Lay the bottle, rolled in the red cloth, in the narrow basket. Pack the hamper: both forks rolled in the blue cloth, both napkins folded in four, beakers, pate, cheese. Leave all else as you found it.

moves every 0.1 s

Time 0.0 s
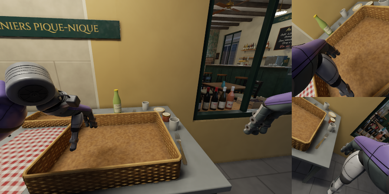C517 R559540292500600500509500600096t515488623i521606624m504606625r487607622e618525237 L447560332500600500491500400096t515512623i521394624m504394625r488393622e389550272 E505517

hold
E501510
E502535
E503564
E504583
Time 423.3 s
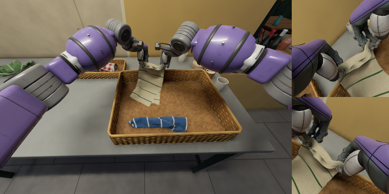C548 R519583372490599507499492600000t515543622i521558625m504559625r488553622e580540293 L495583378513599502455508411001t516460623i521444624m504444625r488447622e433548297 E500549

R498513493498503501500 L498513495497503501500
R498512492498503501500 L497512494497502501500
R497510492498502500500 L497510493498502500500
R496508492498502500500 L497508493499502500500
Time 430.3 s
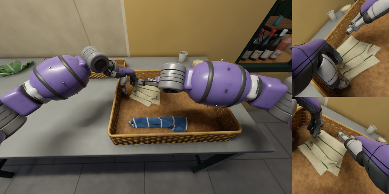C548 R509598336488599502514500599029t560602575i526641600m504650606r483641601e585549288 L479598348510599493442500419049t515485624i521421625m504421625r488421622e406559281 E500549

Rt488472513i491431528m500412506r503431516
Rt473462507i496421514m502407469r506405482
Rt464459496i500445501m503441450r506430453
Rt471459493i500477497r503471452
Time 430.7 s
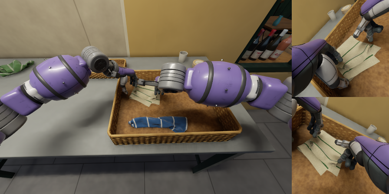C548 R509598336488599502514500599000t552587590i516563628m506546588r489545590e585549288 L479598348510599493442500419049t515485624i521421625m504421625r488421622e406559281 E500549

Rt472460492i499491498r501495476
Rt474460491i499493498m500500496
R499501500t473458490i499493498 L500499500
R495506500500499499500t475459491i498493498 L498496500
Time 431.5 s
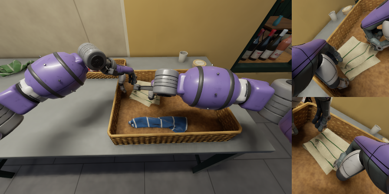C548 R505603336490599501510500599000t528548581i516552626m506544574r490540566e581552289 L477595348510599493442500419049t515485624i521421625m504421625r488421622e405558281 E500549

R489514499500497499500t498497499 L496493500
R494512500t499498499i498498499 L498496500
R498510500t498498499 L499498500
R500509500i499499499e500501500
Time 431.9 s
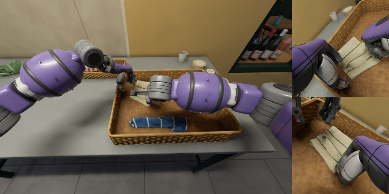C548 R502608336490600501508500600000t526545580i517549625m506544574r490540566e578555290 L476593348510599493442500419049t515485624i521421625m504421625r488421622e404557281 E500549

R500509500t498499500 Le498497500
R500507501t497500500i499498500
R500505500i499500500
R500504500
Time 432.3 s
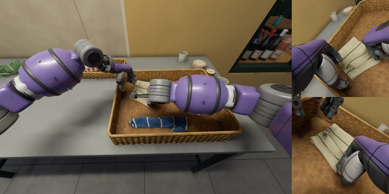C548 R502611336490600501508500600000t522544580i517548624m506544574r490540566e578556290 L476592348510599493442500419049t515485624i521421625m504421625r488421622e404556281 E500549

R500504500
R500504499t499500500i500500501
R500504499
Ri500499500
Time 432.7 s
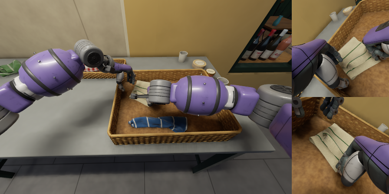C548 R502611336490600501508499600000t521544580i517547624m506544574r490540566e578556290 L476592348510599493442500419049t515485624i521421625m504421625r488421622e404556281 E500549

Ri500501500
hold
R502503499
R505503500
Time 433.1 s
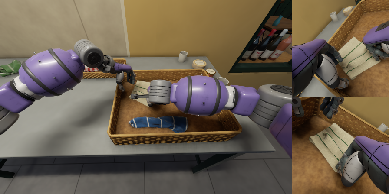C548 R502612336490600501508499600000t521543580i518545623m506544574r490540566e578556289 L476592348510599493442500419049t515485624i521421625m504421625r488421622e404556281 E500549

R506503501
R507503501i499506502
R507502501i499507502
R506503501
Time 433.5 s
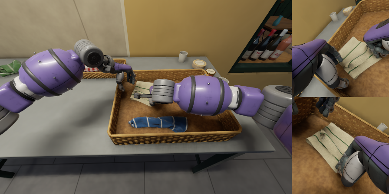C548 R505612337490599501508500600000t521543580i518545624m506544574r490540566e580556289 L476592348510599493442500419049t515485624i521421625m504421625r488421622e404556281 E500549

R506503501i499505502
R507503501
R507503501
R507503501i498507502
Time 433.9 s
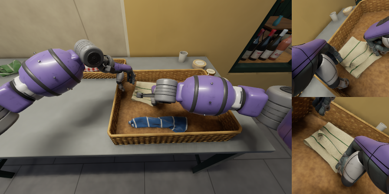C548 R507612337490599501508499600000t521544580i518545624m506544574r490540566e582555288 L476592348510599493442500419049t515485624i521421625m504421625r488421622e404556281 E500549

R507503501
R507503502i498507502
R507503502
R507504502i499505502
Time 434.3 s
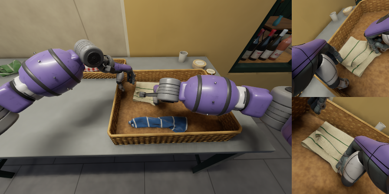C548 R509611338490599501508499600000t521544580i517547624m506544574r490540566e583555287 L476592348510599493442500419049t515485624i521421625m504421625r488421622e404556281 E500549

R507504501
R507504501i499505502
R507504501i499506502
R507503501
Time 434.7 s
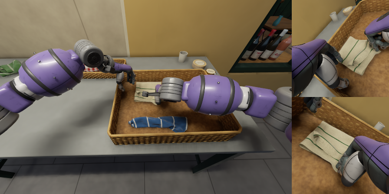C548 R512611339490599502507499600000t521544580i517548625m506544574r490540566e585555286 L476592348510599493442500419049t515485624i521421625m504421625r488421622e404556281 E500549

R505498500
R503493500
R500488500e501491502
R500486500i500497499e501490503
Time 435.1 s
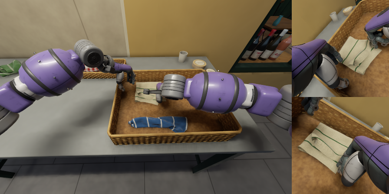C548 R513609338490600501508500600000t521544580i516553626m506544574r490540566e586553286 L476592348510599493442500419049t515485624i521421625m504421625r488421622e404556281 E500549

R500491500i501495499
hold
hold
hold
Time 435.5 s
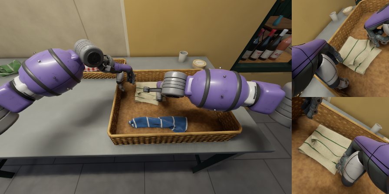C548 R513606338490600501508500600000t521544580i518547624m506544574r490540566e586551286 L476592348510599493442500419049t515485624i521421625m504421625r488421622e404556281 E500549

R502498509500497501500 L506503503500496500500
R504496518500493501500 L511506505500492501500
R505495522500491501500 L514508505499491501500
R505495522500491500500 L513507506499491501500
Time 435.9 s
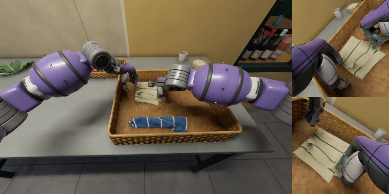C548 R514605345489599500498500600000t521544580i518547624m506544574r490540566e587550286 L480595350510599493451498413049t515485624i521421625m504421625r488421622e407557283 E500549

R505494522500492500500 L513507506499491501500
R504494522500492501500 L513507505499491501500
R505495521500492501500e499492503 L513507505499491501500
R505495520500491501500e499490503 L513507505499491501500
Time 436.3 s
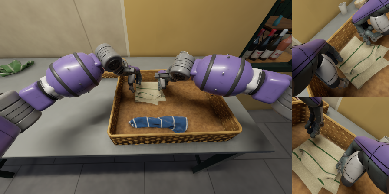C548 R516602355489599498485500599000t521544580i518547624m506544574r490540566e587547287 L486598352509599492463496407049t515485624i521421625m504421625r488421622e414559286 E500549

R505494521500491501500 L513506506500492501500
R504496520501492501500 L512507505500492501500
R502503512 L507511503499495501500
R501510504500499500500 L502513501
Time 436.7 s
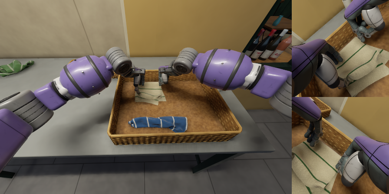C548 R517603361488599497476500597000t521544580i518547624m506544574r490540566e585545289 L490602354508599492472495404049t515485624i521421625m504421625r488421622e420561288 E500549

R500514500 L500513500
R500514499 L500513500
R500514499 L500514500
R500514500 L500513499
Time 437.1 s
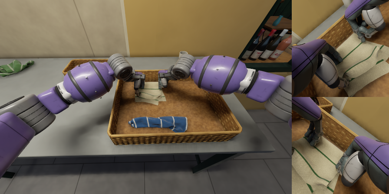C548 R517608361488599497476500597000t521544580i518547624m506544574r490540566e584548289 L490607354508599492472495404049t515485624i521421625m504421625r488421622e420564287 E500549

R500509497 L500508496
R500503493 L500503494
R501500492 L500501492
R501500493 L499500492
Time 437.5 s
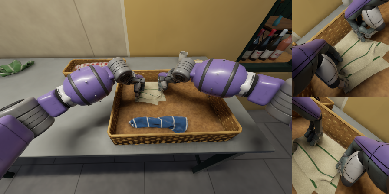C548 R518610359488599497476500597000t521544580i518547624m506544574r490540566e585550288 L490609352508599492472495404049t515485624i521421625m504421625r488421622e419565286 E500549

R501500493 L499500492
R500500492 L499500492
R500500492 L500500491e495499498
R500501492 L500500492e495498498
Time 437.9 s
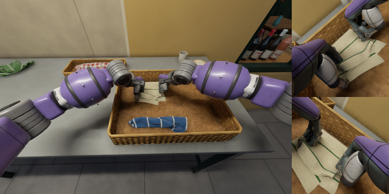C548 R518610356488599497477500597000t521544580i518547624m506544574r490540566e587550286 L490609348508599492472495404049t515485624i521421625m504421625r488421622e417565285 E500549

L500500496
hold
R500500500
L500500500
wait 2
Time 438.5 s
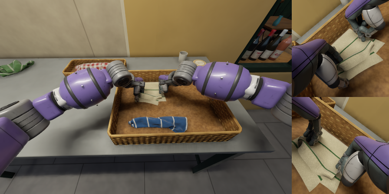C548 R518610355488599497476500597000t521544580i518547624m506544574r490540566e588550286 L490609347508599492472495404049t515485624i521421625m504421625r488421622e417565284 E500549

R501500497 L500500496
R501500494 L500500493
R501501492 L500500492
R500500492 L500501492
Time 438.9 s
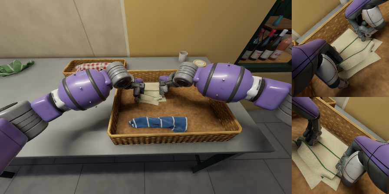C548 R518611353488599497476500597000t521544580i518547624m506544574r490540566e589551285 L490609345508599492472495404049t515485624i521421625m504421625r488421622e415566283 E500549

R500500492 L500501491
R500500491 L499500491
R501501491 L499500491
R501500491e505497498 L500500492
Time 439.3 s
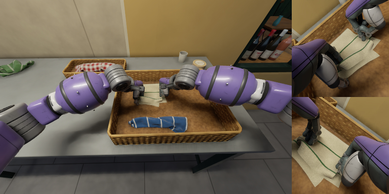C548 R518611349488599497476500597000t521544580i518547624m506544574r490540566e591551283 L489609342508599492472495404049t515485624i521421625m504421625r488421622e414567282 E500549

R501500491 L500501491
R501500492 L500501491
R500501492 L500500492
R501501491 L500500491
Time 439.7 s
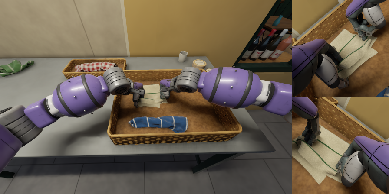C548 R519610345488599497477500597000t521544580i518547624m506544574r490540566e593550282 L489609337508599492472495404049t515485624i521421625m504421625r488421622e412567281 E500549

R501500491 L499500491
R501499491 L499499491
R501494493 L498495493
R503489495 L497489495
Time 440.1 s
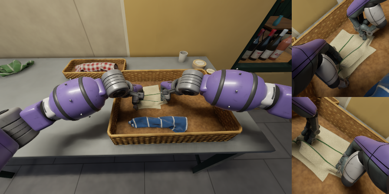C548 R519610342488599497476500597000t521544580i518547624m506544574r490540566e595550280 L489609334508599492472495404049t515485624i521421625m504421625r488421622e411567279 E500549

R504485496 L497486496e495491501
R504485496 L497485495e495491502
R504485495 L496485495e495492501
R505486495 L496486496500500500500
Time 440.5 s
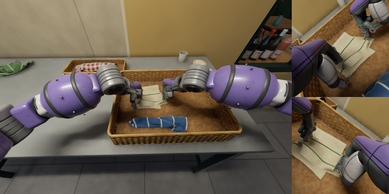C548 R521604340488599497477500597000t521544580i518547624m506544574r490540566e598547279 L487602332508599492472495404049t515485624i521421625m504421625r488421622e408564280 E500549

R508482494 L494483498
R513483492 L491482499
R516481491 L490480500
R516480490 L491481499
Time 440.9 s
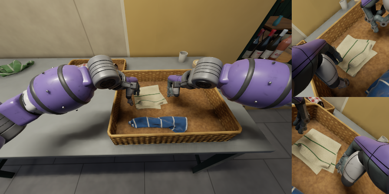C548 R525597337488599497477500597000t521544580i518547624m506544574r490540566e603543275 L485596331509599493472495404049t515485624i521421625m504421625r488421622e406561280 E500549

R515480490 L490481500
R514483491 L491483500
R509489495 L494489500
hold
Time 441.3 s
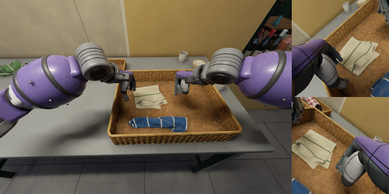C548 R531589333488599498476500597000t521544580i518547624m506544574r490540566e608540270 L481588331509599493472495404049t515485624i521421625m504421625r488421622e403558279 E500549

hold
hold
hold
R500494500501499499500 L493494500501499501500t500503500i500498500m500498500r500497500
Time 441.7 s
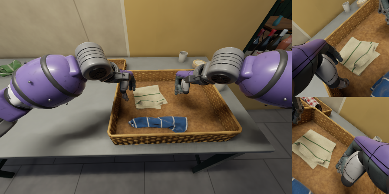C548 R531589333488599497476500597000t521544580i518547624m506544574r490540566e608540270 L480588331508599492472495404049t515485624i521421625m504421625r488421622e403558279 E500549

R499487501501499497500e500491503 L485488500502499502500i500497500m500497500
R499484500501499497500e497489505 L482485500503499502500
R498485500501499497500 L482485501503499502500r500499500
R499485500502500497500 L482485501503498502500
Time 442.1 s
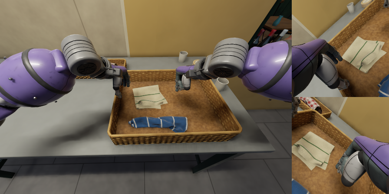C548 R531583333492600499475499597000t521544580i518547624m506544574r490540566e607536272 L475583331506600496473498404054t515488624i521418625m504418625r488418622e399554277 E500549

R499485501502500497500 L482486501503498502500
R499485501501499497500 L482486501502498502500
R499485500501499497500 L482486500502499502500e489488493
R499485500502499497500 L482486500503499502500e488487492
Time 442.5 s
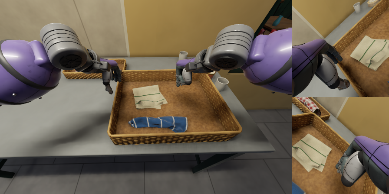C548 R531576333497600501474498597000t521544580i518547624m506544574r490540566e606533273 L465576332503600500476501403055t515488624i521418625m504418625r488418622e394550274 E500549

R499486500502499497500 L483487501503499502500
R499491500 L489492501
hold
hold
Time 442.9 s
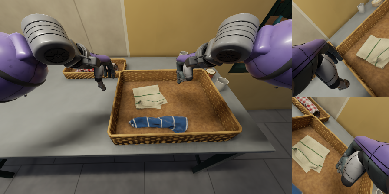C548 R531572333499600503473497596000t521544580i518547624m506544574r490540566e605532274 L461572332501600503477503403055t515488624i521418625m504418625r488418622e391547272 E500549

L500500500
hold
Rt500501507i499510503m500499504r500500501
Rt498494527i498529505m499501521r500499513
Rt496470542i501540504m498522542r499507537
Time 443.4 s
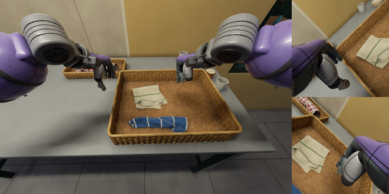C548 R531572333499600503473497596000t521544585i517552626m506543577r490540567e605532274 L461572332501600503477503403055t515488624i521418625m504418625r488418622e391547272 E500549

Rt495447534i503544498m498555544r498544552
Rt497453515i505530496m499553527r498561540
R500499500i503519496m500537508r499551516
Rt499490498m500517500r500526501
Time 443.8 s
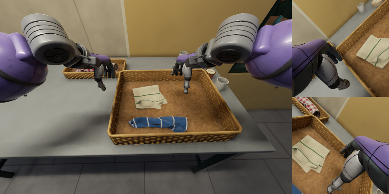C548 R531572333499600503473497596093t516492624i521602625m504598626r488594624e605531274 L461572332501600503477503403055t515488624i521418625m504418625r488418622e391547272 E500549

Rr500513498
hold
hold
B500501500
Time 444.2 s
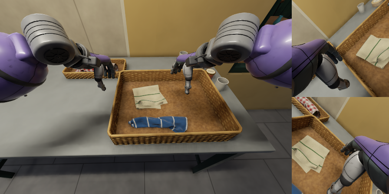C548 R531572333499600503473497596096t515488623i521605624m504606626r488607622e605531274 L461572332501600503477503403055t515488624i521418625m504418625r488418622e391547272 E500549

B501503500
B501505500
B501506500
B501508500
